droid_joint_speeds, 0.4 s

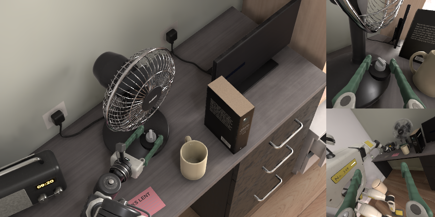R joints 91 42 -38 102 -65 52 -101, 486 -97 330, -39 92 -8, 85 33 -41, 124. L joints 92 87 -129 67 62 16 -72, 529 778 62, 97 -13 -19, -13 -99 0, 59. Torso joints 370. Camera -281 347 1619, 50 23 -84, 40 -92 -2

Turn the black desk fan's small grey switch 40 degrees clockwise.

[0.00, 0.00, 0.00, 0.00, 0.00, 0.00, 0.00, 0.00, 0.04, 0.22, 0.07, 0.21, -0.09, 0.13, -0.12, 0.52, 0.000]
